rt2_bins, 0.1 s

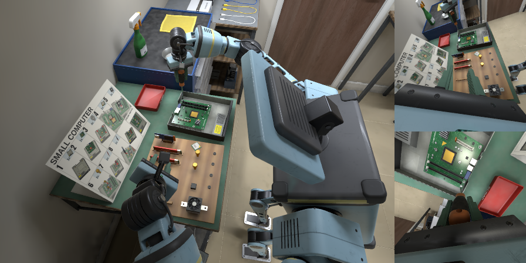R 608 -405 172, -2 2 -100, 82 57 -1, 33. L 528 133 325, 16 -79 -59, -87 17 -47, 35. Base. Camera 365 416 911, 11 -57 -81, -98 -20 0

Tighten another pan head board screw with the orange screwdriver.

0 128 128 125 128 128 129 255 128 128 128 128 128 128 175 128 128 128
